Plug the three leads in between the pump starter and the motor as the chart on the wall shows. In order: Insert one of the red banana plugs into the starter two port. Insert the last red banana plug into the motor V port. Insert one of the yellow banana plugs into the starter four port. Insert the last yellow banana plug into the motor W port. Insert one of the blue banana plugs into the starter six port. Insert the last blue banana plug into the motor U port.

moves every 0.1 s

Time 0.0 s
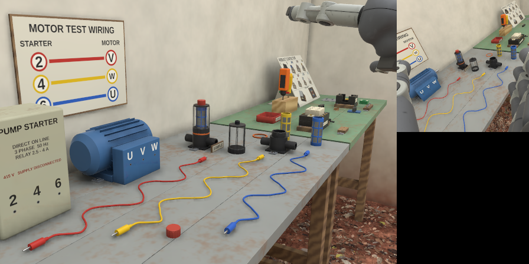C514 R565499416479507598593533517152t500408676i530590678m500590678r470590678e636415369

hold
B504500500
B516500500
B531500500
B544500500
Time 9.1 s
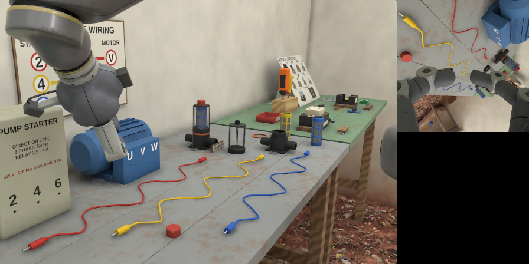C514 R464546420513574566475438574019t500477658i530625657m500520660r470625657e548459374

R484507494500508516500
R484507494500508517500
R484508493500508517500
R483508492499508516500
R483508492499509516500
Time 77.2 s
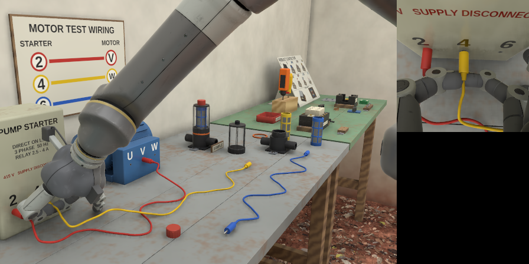C514 R430585421444576532554504584000t500490653i530595676m500506656r470605672e541470374

R487495513500498500500t500518490r500494503
R486495514501497499500
R486495515r500495503
R486495515r500494503
R485494515
Rr500497501
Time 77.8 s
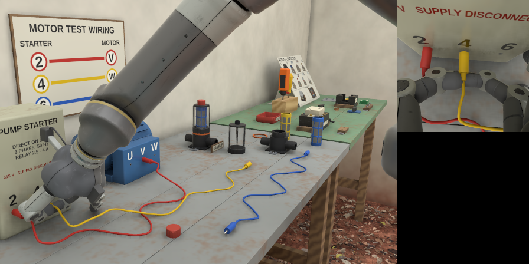C514 R430585422444576532552502586000t500490653i530595676m500506656r470600674e541470375

R485495516r500496502
hold
Rr500495502
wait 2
R489495511
R493496507m500469478
R496496505499500500500t500512495i500507497m500478486r500503498
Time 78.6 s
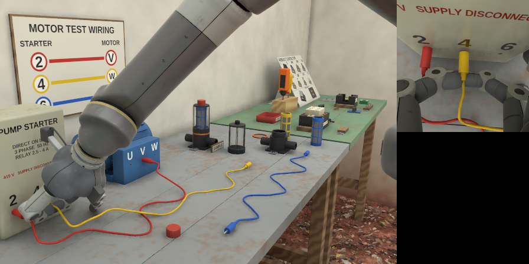C514 R430585422444576533552501586000t500490653i530595676m500505656r470599674e541470374

R499497503500500499500t500499501i500520489m500497498r500513493
R500497502501500498500t500491504i500522487m500511503r500522486
R500497500501500498500t500490504i500523484m500514503r500517489
R500497498501500499500t500489504m500516504r500514489
R500498497501500499500t500491503m500509502r500508493
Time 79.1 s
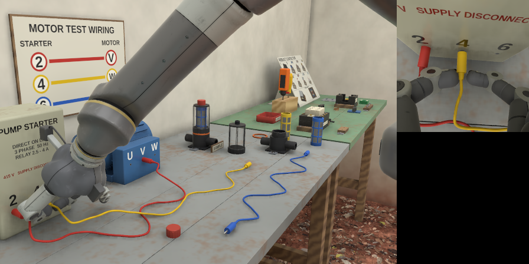C514 R431584422445576535552499585012t500483656i530622659m500518660r470619662e542471371

Rt500492503m500502501
R499500496t500492503m500498500
R499500496500499500500
hold
Rt500493503
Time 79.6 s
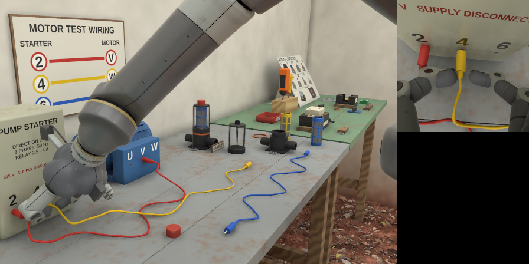C514 R431584422446576535552498586016t500480657i530625657m500519660r470624657e542470371

R498500496t500501502m500496500
R499500496t500504501m500495500
R500500497t500505500m500495500
Rt500504500m500495500
R500500500t500503500m500495500
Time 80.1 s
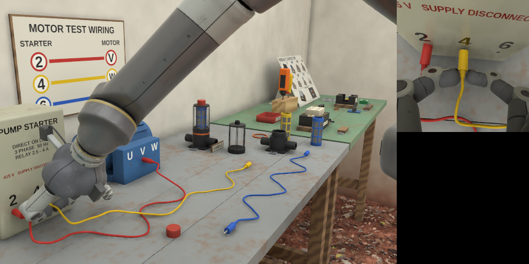C514 R431584421445576534551498586005t500485658i530625657m500513660r470624657e542470371

Rt500503500m500495500
Rt500504500m500495500
Rt500503498i500499500m500493496r500499501
Rt500509494i500496503m500483489r500497503
R499500501t500514490i500492507m500476483r500493505
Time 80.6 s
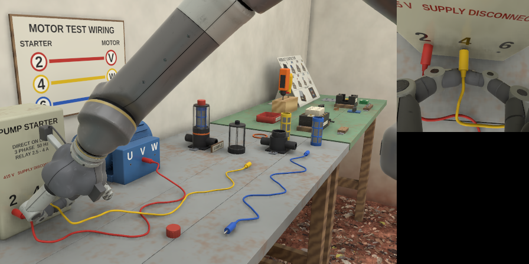C514 R431584421445576534551498586000t500488657i530621660m500509660r470624657e542470371

Ri500492506r500492506
Ri500494505m500478485r500492506
Rt500513493i500494504r500492505
Ri500495504m500479486r500493505
Rt500508496i500500499m500486491r500499501
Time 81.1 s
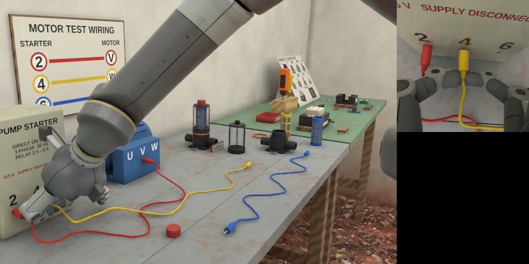C514 R431584421446576535551498586000t500489656i530610669m500507659r470612666e542471371

R501499501t500499500i500509493m500499498r500508495
Rt500493502i500514489m500509501r500512491
Rt500492502i500513489m500510501r500511492
Rt500492501m500510501
Rt500493501m500505501
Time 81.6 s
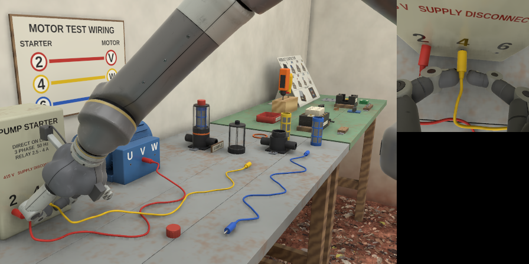C514 R431584422445576535551498586011t500482658i530623658m500517660r470624657e542470371

Rm500501501
Rt500495501m500499500
R500498498
R501497498
R501496498t500497502
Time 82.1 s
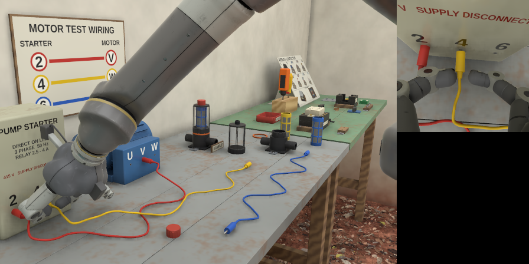C514 R431583422446576535551498586015t500479657i530624657m500518660r470625657e542470371

R500497499
R500498499t500499501
hold
Rt500504500m500496500
Rt500506500m500495500
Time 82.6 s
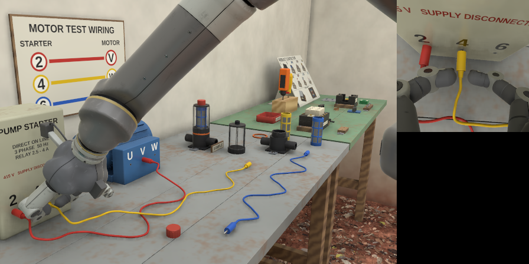C514 R431582422445576535551498586013t500480658i530624657m500516660r470625657e543469371

Rm500495500
Rt500505500m500495500
R500500501t500504500m500495500
Rt500501500m500495500
Rt500504497i500500501m500493496
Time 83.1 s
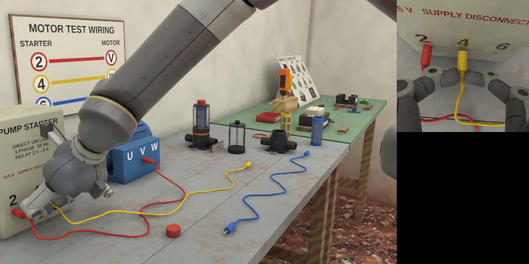C514 R431582422445576535551498586003t500484659i530624656m500511661r470625657e543469371

Rt500514491i500498502m500478485r500497503
Rt500522484i500494505m500467473r500493506
Rt500523483i500493506m500466471r500491507
Rt500520487i500492506m500470477r500492506
Rt500516490i500492506m500475482r500492506
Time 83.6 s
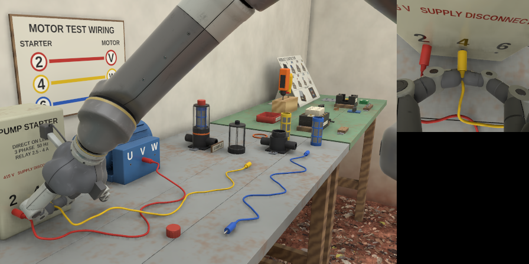C514 R431583422446577535551498586000t500486657i530617663m500508659r470615665e543470371

R500497501t500513493i500492506m500480487r500492505
Rt500511494i500492505m500483489r500492505
R499498501t500512493i500492505m500481488r500492505
R499498501t500515491i500492505m500477484r500492505
Rt500517489i500492505m500474481r500492505
